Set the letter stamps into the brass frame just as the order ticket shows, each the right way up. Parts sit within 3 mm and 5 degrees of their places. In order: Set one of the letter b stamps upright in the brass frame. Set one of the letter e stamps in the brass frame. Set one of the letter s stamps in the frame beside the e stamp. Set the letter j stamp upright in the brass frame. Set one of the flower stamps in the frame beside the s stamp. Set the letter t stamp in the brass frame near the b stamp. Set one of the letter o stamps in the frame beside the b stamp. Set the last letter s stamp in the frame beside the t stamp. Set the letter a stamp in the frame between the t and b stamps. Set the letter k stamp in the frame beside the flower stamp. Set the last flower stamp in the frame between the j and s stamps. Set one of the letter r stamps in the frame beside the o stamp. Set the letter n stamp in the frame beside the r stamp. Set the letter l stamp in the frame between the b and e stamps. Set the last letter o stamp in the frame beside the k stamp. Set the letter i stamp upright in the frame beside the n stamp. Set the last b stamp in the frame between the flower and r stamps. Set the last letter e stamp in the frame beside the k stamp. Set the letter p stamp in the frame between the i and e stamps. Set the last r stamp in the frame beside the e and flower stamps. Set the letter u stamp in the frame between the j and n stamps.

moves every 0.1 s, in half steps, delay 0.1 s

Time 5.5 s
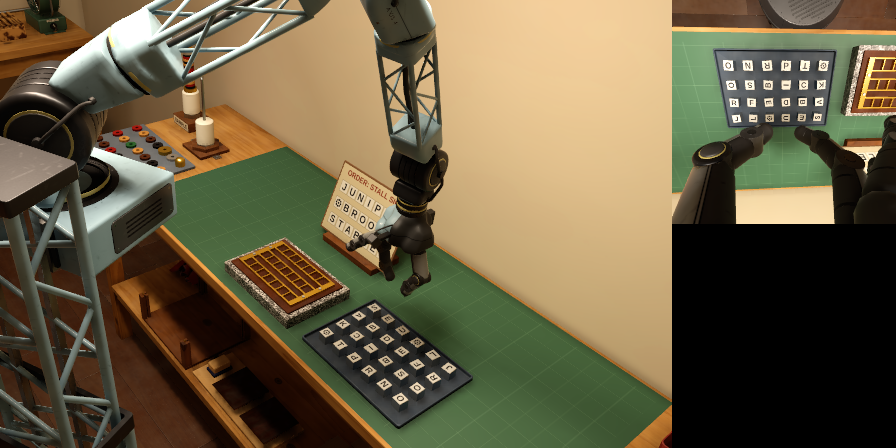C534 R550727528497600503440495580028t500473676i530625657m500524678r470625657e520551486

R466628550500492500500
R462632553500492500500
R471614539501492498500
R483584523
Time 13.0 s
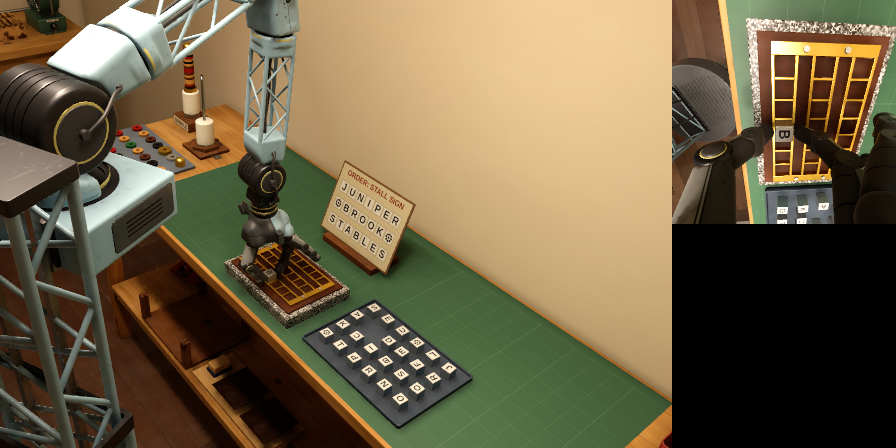C534 R481756574506600504579493561027t500474676i530620661m500524678r470620661e480571568

R500492500i500503497r500503497
R500486500i500502498r500502498
R506478496i500502499r500502499
R517474492
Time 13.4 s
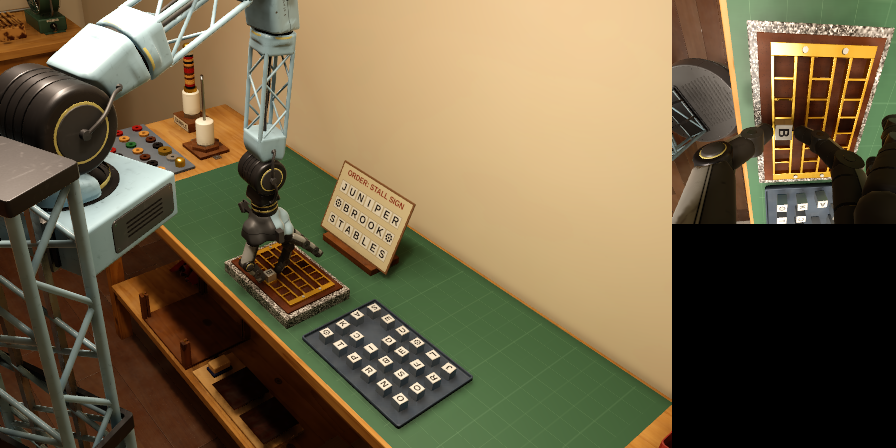C534 R482753574506600504579493561027t500473676i530624657m500524678r470624657e479568567

R541476484
R567482474500502500500
R595490462499502502500
R611496455499502502500
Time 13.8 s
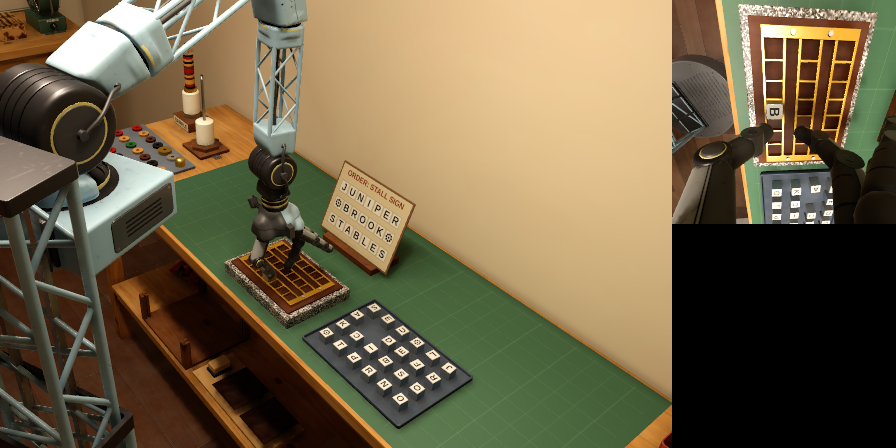C534 R495749569505600504580493560027t500473676i530625657m500524678r470625657e487564559

R617500451499502502500
R617504451499502502500
R618510453
R618516453500504500500
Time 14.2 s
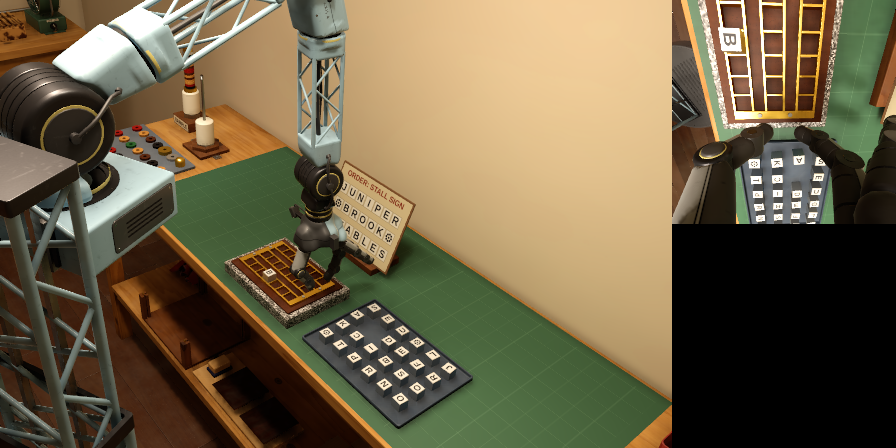C534 R518749560504600503580495559027t500473676i530625657m500524678r470625657e503567545

R619520452
R616522454500502500500
R598524459500502500500
R579522468500502500500
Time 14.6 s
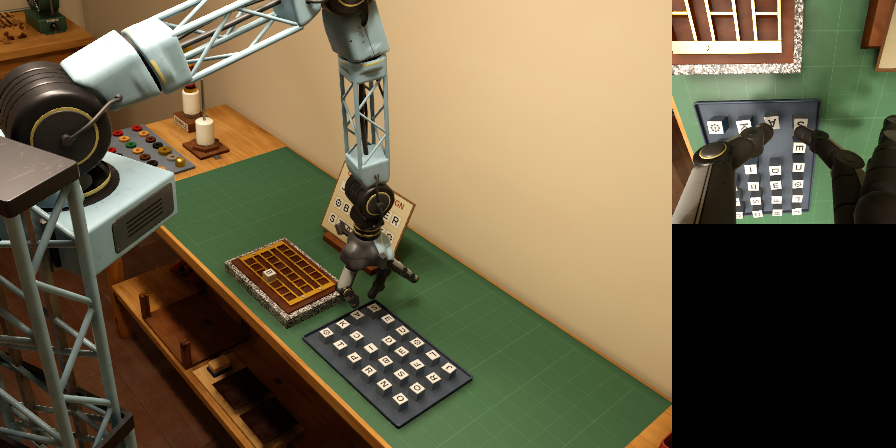C534 R545754548503600502582496558027t500473676i530625657m500524678r470625657e515574532

R549516481
R527510490
hold
hold
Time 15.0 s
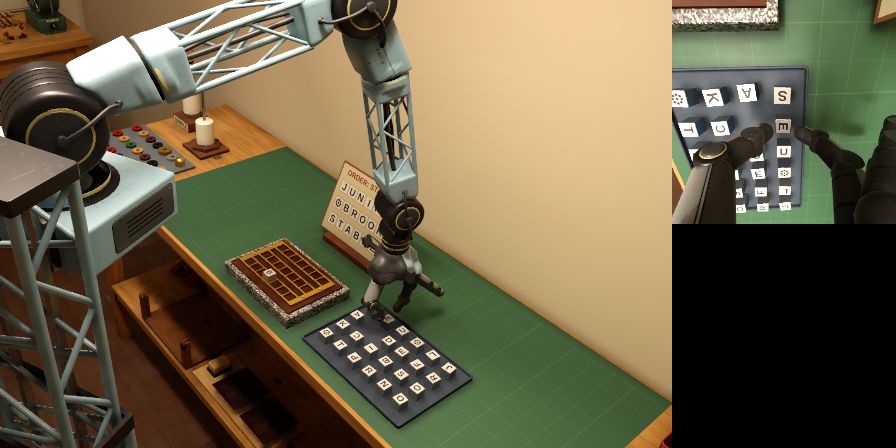C534 R553757545503600502582496557027t500473676i530625657m500524678r470625657e518578528

hold
hold
R498514499
R498528499
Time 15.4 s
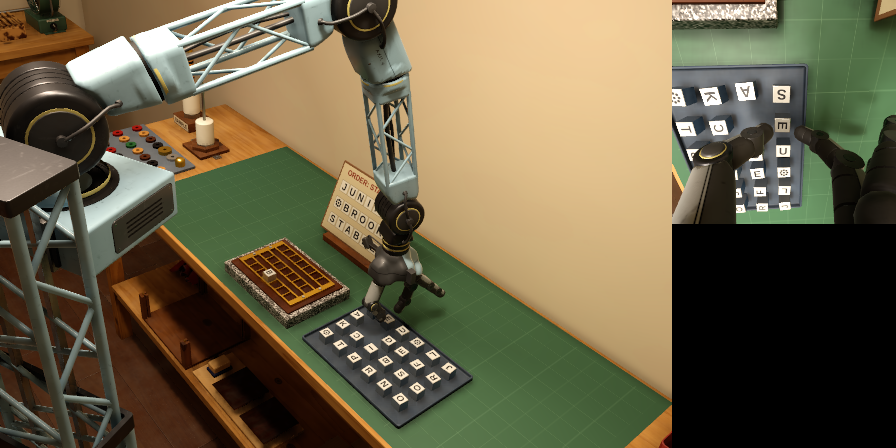C534 R553757546503600503582496557027t500473676i530625657m500524678r470625657e518579528

R498530499
R500522500
R500512500
hold
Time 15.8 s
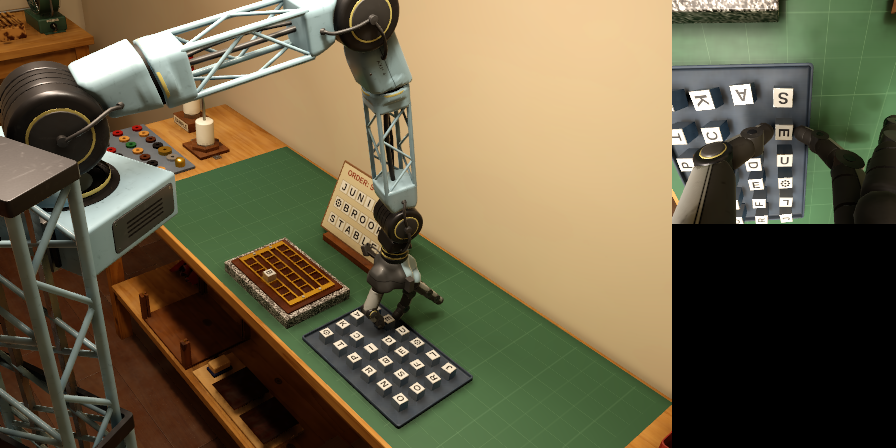C534 R552763545503600502582496557027t500473676i530625657m500524678r470625657e519584529

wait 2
Rt500504500m500496500
Rt500506500m500495500
Rm500495500
Rt500501499m500498499
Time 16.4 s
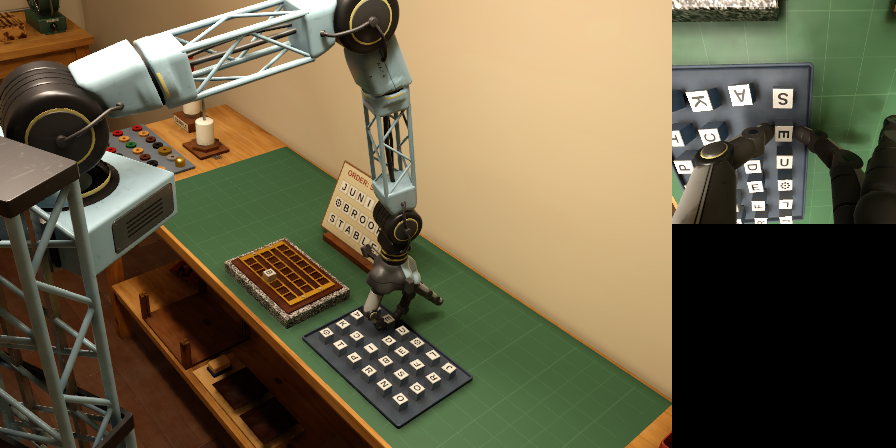C534 R552763545503600503582496557021t500477676i530625657m500521679r470625657e519584529

Rt500502499i500497502m500495498r500497502
Ri500495504r500495504
Rt500504499i500494505m500494499r500494505
Ri500492506r500492506
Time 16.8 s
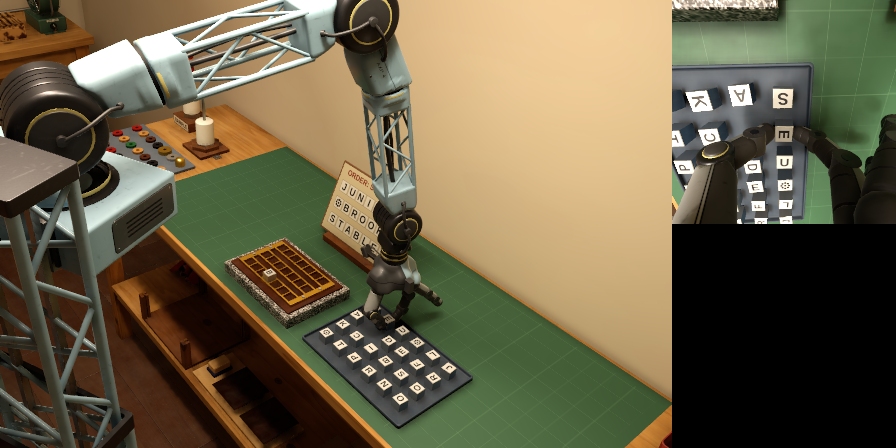C534 R552763545503600503582496557021t500476676i530620660m500520678r470620660e519584529

R500494500i500492506r500492506
R500484500i500493505r500493505
R497468501
R490454502
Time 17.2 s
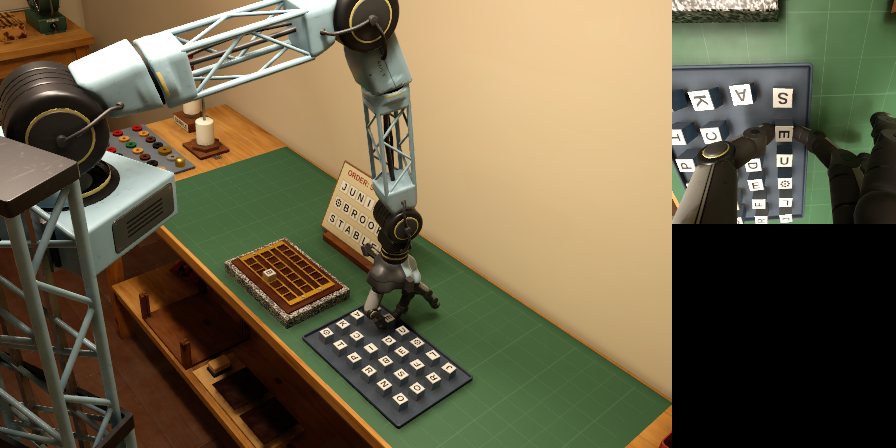C534 R552761545503600502582496557020t500477676i530613666m500520679r470613666e519580528

R470446508500498500500
R443444518
R413450526500498500500i500498501m500495498r500498501
R390462533499496502500
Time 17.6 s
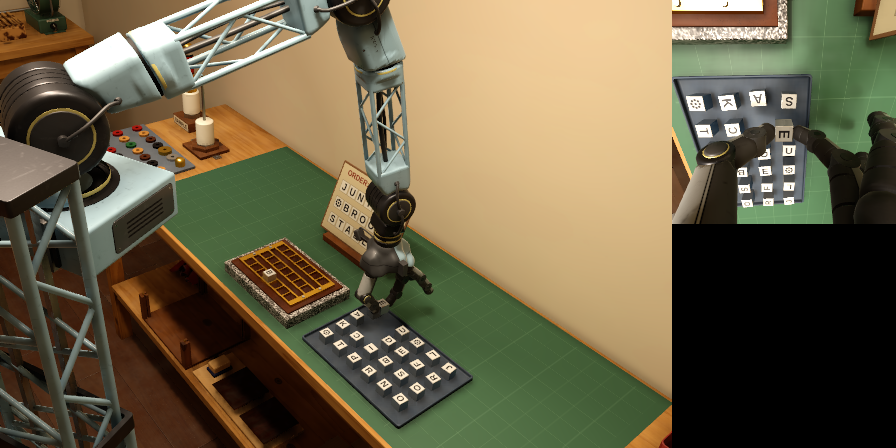C534 R541748549504600503581495558020t500477676i530611667m500520679r470611667e512567532

R376478535497496501500
R373494536497496501500
R374502539499496502500
R375506537499496502500
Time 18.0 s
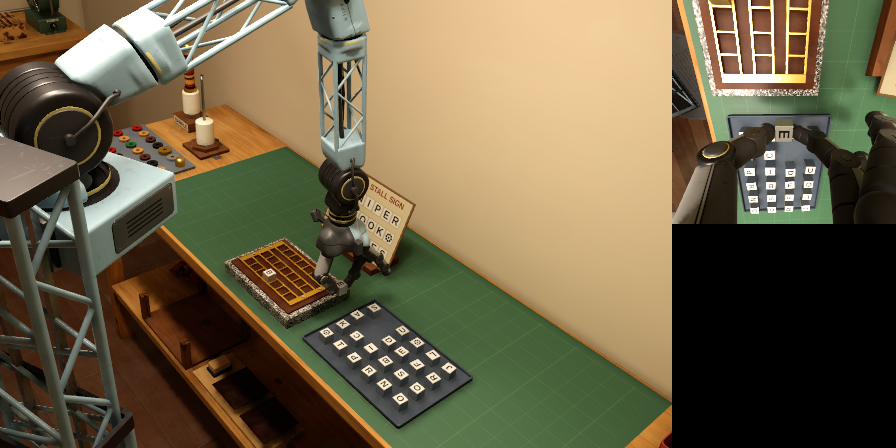C534 R517746556504600502580496560020t500477676i530610668m500520678r470610668e500562545

R385508530500496500500
R402508527500496500500
R429506520
R462504511
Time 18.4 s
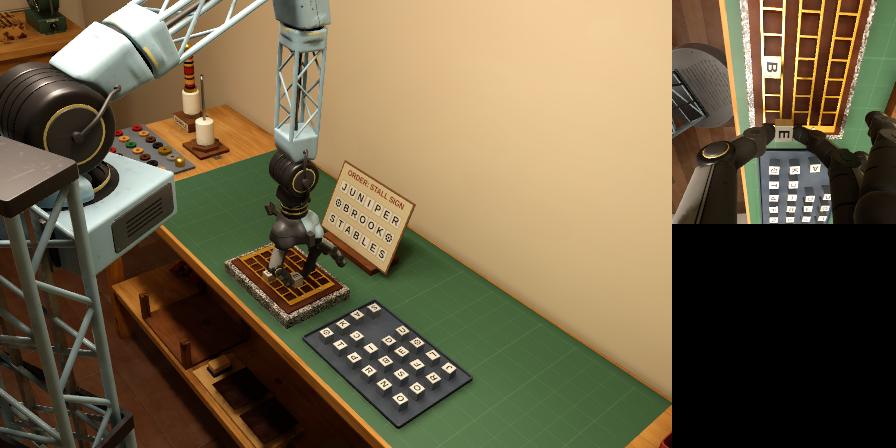C534 R492747563504600503578495563020t500477676i530610668m500520678r470610668e489563557

R485502504
hold
hold
R500500500
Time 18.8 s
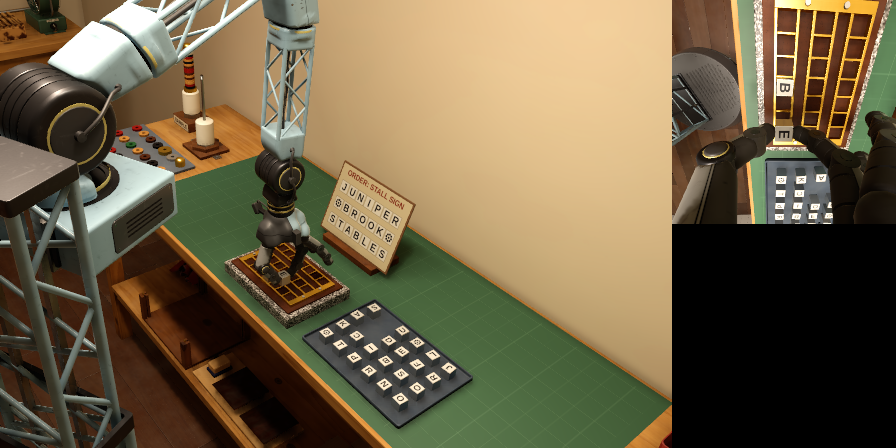C534 R490748563504600503578496563020t500477676i530610668m500520678r470610668e488563558

hold
R500506500
R500518500502502501500
R500526500502504501500
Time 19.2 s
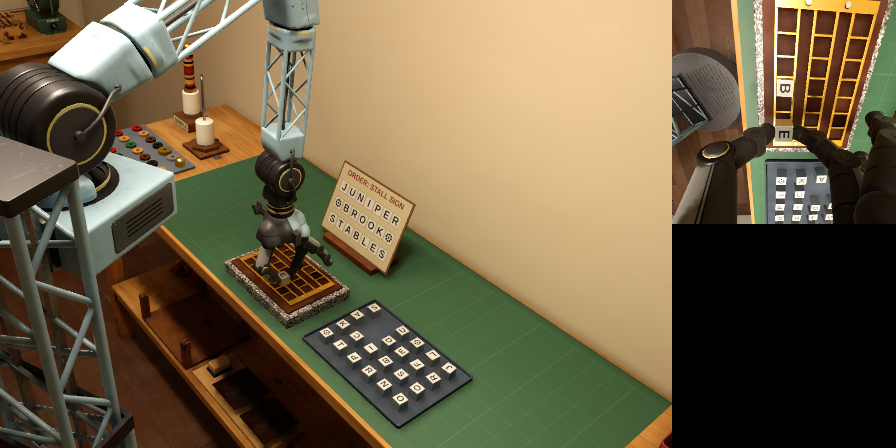C534 R490750564503600503578495562020t500477676i530610668m500520678r470610668e489565558

R501524498
R498520499
R497518501
R500516500
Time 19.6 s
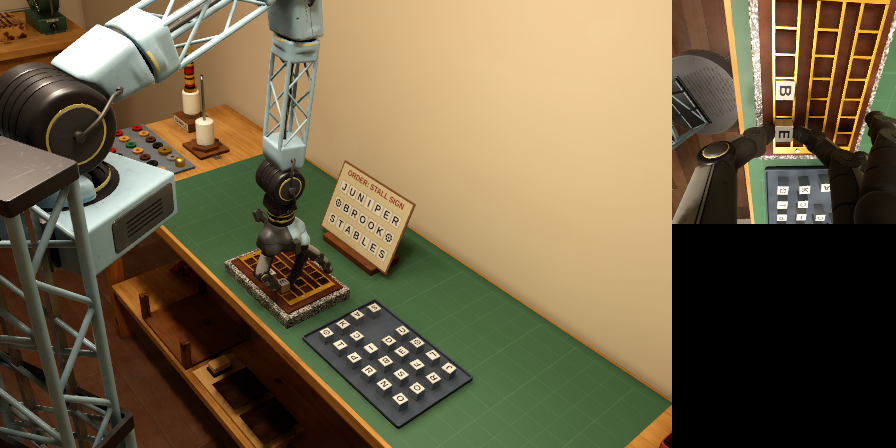C534 R490754563503600503579495561020t500477676i530610668m500521678r470610668e491570559

hold
hold
hold
hold
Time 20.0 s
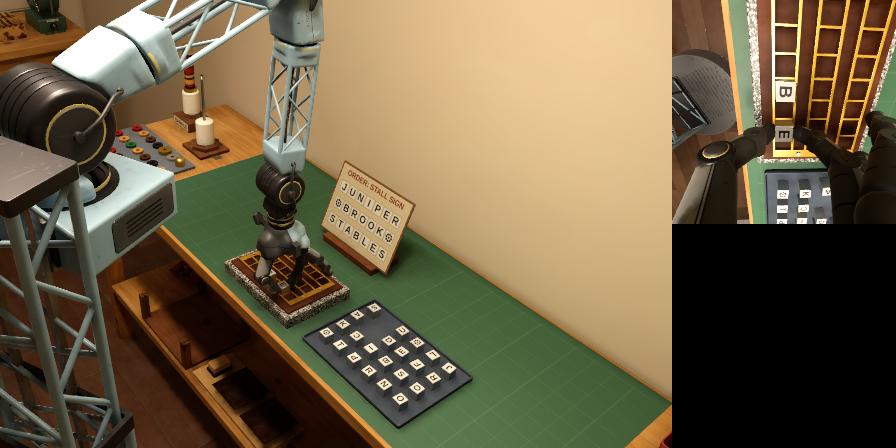C534 R490756563503600503579495561020t500477676i530610668m500520678r470610668e492571559

Rt500502499m500497499
Rt500499500m500499500
Rm500501500
Rt500499500
Rt500499500m500501500
